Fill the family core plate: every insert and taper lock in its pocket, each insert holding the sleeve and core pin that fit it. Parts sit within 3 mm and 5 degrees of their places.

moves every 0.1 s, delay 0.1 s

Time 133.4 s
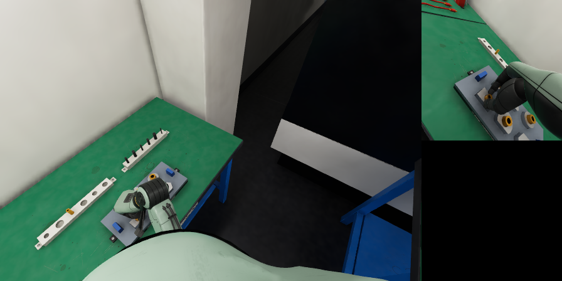C551 R430688311502600499403502526005t520538649i521573651m508553580r487550571e495667241

R487485501500502500500r500499506
R474489503500504500500t500499500i500502500m500500503r500499506
R460494504500505500500m500500503r500499505
R450498505500507500500t500501500
R447501505500508501500m500500503
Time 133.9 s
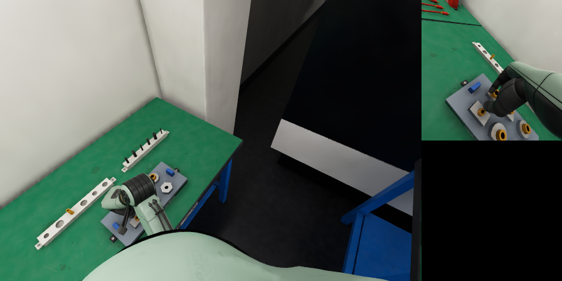C551 R418681312502600499405502531013t520534649i521579651m508553584r487549578e490666248

R446502505501507501500m500500503
R446502506501507501500
R446502506501508502500m500500503
R446502505501508502500
R447503505501508502500
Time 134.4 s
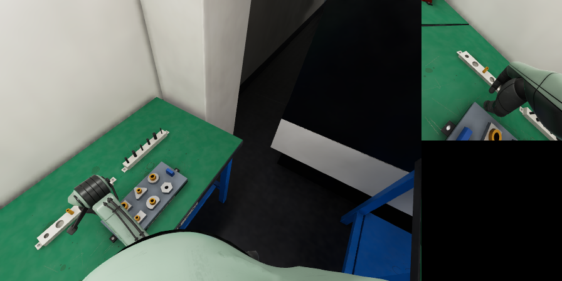C551 R389682316502600499411502545012t520534648i521579651m508553588r487548579e475663258

R449503506501508502500
R453504505501507501500
R464505504501505501500
R476507503501503502500
R488511501
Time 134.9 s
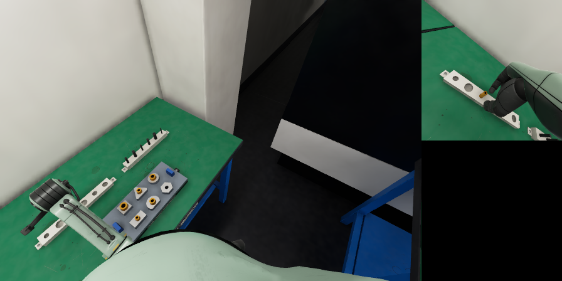C551 R362684318502600499417502556012t520534648i521579651m508553589r487548579e458657264

R498514500
R501514501
R501511501
R501506500
hold
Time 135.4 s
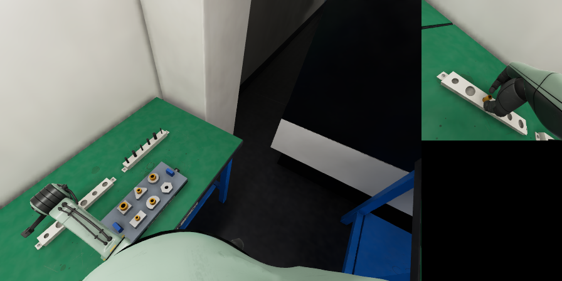C551 R359690319500600500418500557012t520534648i521579651m508553589r487548579e458657264

hold
hold
Rt500501500i500496499
Rt499504500i500493499
R500500501i500494500
Rt500504500i501496500
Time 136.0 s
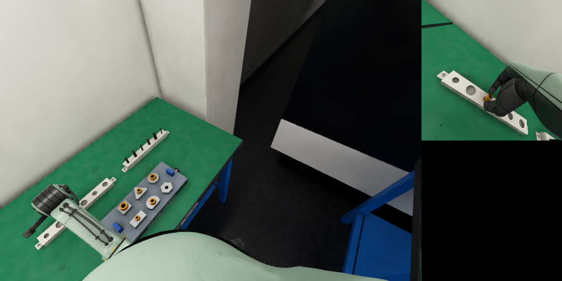C551 R359691318500600500418500557009t520536648i521575650m508553589r487548579e458657263

Rt500504500i500496500
Rt500504500i500495500
Rt500504500i500495500
Rt500502499i500498499
Rt501505499i501495498m500500497r500500497
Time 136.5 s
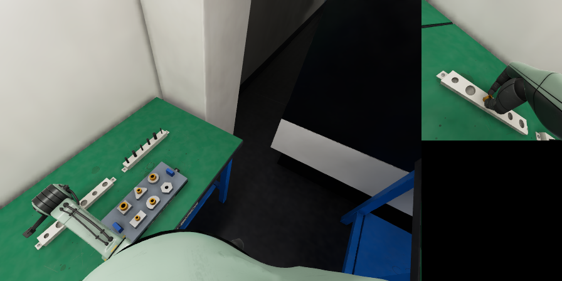C551 R359691319500600500418500557002t519540649i521570651m508553589r487548579e458657264

Rm500500496r500500496
R500499500t501506498i501493498
R500492500m500500496r500500497
R501484500500501500500m500500496r500500497
R507476501t500506499m500500496r500500497
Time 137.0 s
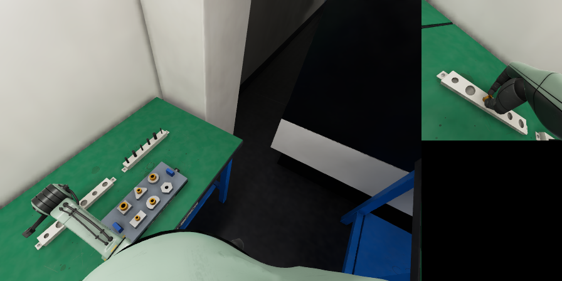C551 R359689319500600500418500557001t520541648i521570650m508553585r487548575e458657264

R516471503500502499500
R530474508500505499500m500500497r500501498
R542481512500507500500
R548489513499508500500
R550496513499508499500
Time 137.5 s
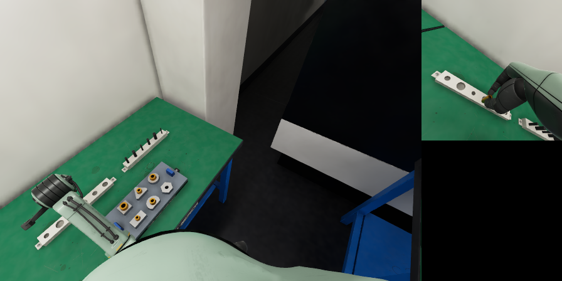C551 R372676322499600501422499563001t519541649i521569650m508553580r487549571e462659264

R551500514500508499500
R551500514500508499500
R551500513500509499500
R551500513500509499500
R551500514500508499500
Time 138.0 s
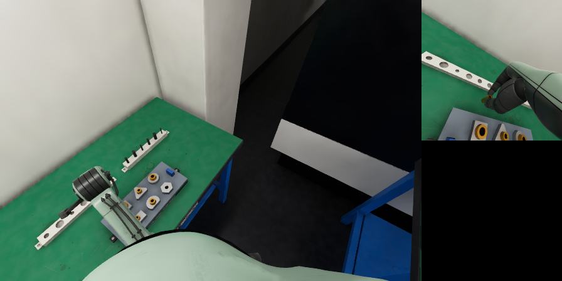C551 R399675329499600500433499574001t519541649i521569650m508553579r487549571e476663259

R551499514500508499500
R551499514500508499500
R552500514500508499500
R551500513499509499500
R550500513499509498500
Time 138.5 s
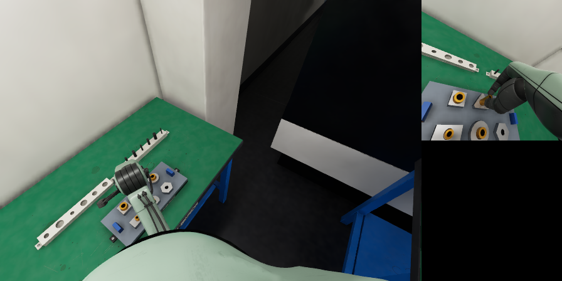C551 R427674337499600500445499583001t519541649i521569650m508553579r487549571e487666254

R547502513500508498500
R541504511500507499500
R530505508500505499500
R519506505501503499500
R509504502
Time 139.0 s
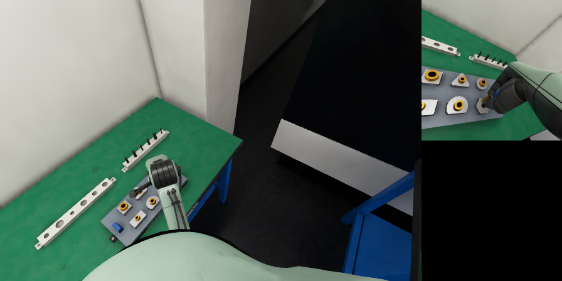C551 R450676343499600499457500590001t519541649i521569650m508553579r487549571e492666251

hold
R500500500
hold
R500501501
R500503501498500499500
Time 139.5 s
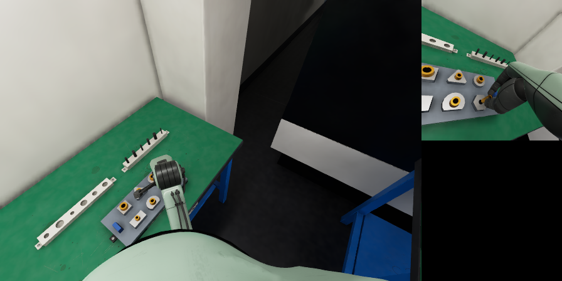C551 R453677343500600500458500591001t519541649i521569650m508553579r487549571e492666249

R500506502
R500507502498500499500
R500506501
hold
R500501499
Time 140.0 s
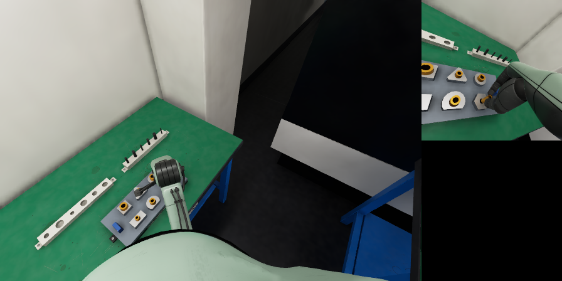C551 R453680344502600497458503591001t519541649i521569650m508553579r487549571e492666250

hold
hold
R499500500
R499501500
R499502500
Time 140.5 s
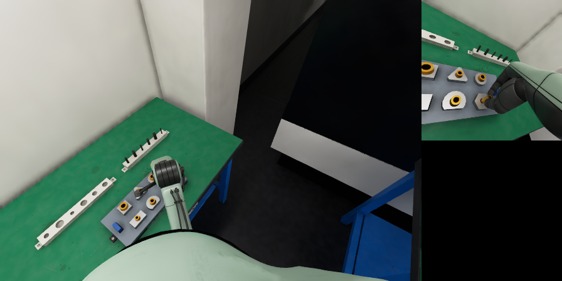C551 R452680344502600497458503591001t519541649i521569650m508553579r487549571e492666250

R500503500
R500503500
R500504500
R500508500
R500511500t502506499i501495499r500501499
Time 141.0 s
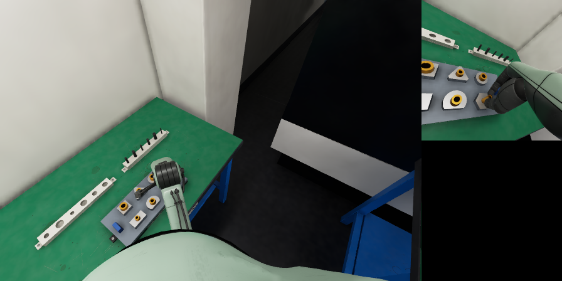C551 R452682344502600497458503591001t519541649i521569650m508553579r487549571e492666249

R500512500
R500511499
R500507499
R500503500
hold
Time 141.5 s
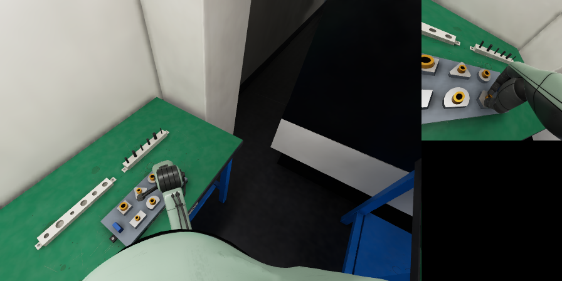C551 R452688344502600497458503591001t520541649i522570651m508553579r487550570e493666246

R500501500
hold
R500500500
Rt500504499i501495499
R500501500t500501500i500498500
Rt500499500i500501500
hold
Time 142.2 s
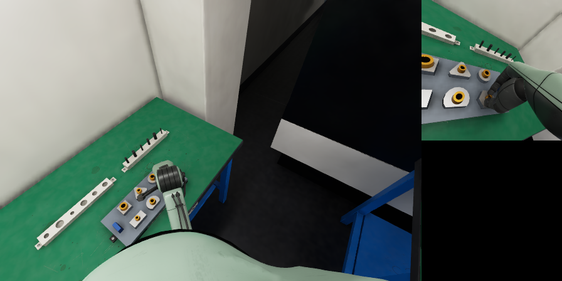C551 R452688344501600497458503591001t520541649i522570651m508553579r487550570e493666246

Ri500502500
Rt500499500
R500500500t500497500i499505500
R500493500t500494499i499509499m500500503r500499503
R499485502t500496499i499509499m500501504r500498506
